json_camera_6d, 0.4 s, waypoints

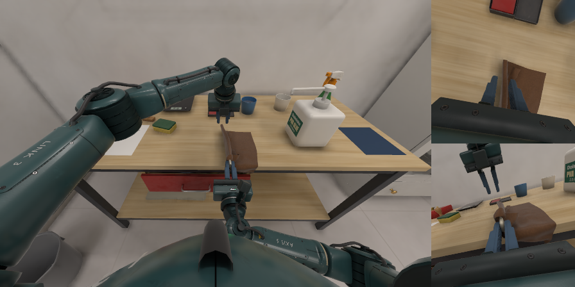R 49 75 498, 1 -67 74, 100 2 1, 8. L 29 -96 588, -1 50 87, 100 2 0, 24. Base. Head 0 42. Camera 1168, 0 -74 -67
{"right": {"position": [0.049, 0.075, 0.498], "rotation": [0.020, -0.745, -0.667, 1.000, 0.021, 0.006], "gripper": 0.008}, "left": {"position": [0.029, -0.096, 0.588], "rotation": [0.018, -0.866, 0.499, 1.000, 0.018, -0.004], "gripper": 0.024}, "base": [0.000, 0.000, 0.000], "head": [0.000, 0.734]}

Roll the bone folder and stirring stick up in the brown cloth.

{"right": {"position": [0.052, 0.075, 0.497], "rotation": [0.170, -0.728, -0.664, 0.985, 0.132, 0.108], "gripper": 0.006}, "left": {"position": [0.029, -0.097, 0.588], "rotation": [0.019, -0.871, 0.491, 1.000, 0.020, -0.002], "gripper": 0.024}, "base": [0.000, 0.000, -0.001], "head": [-0.003, 0.734]}
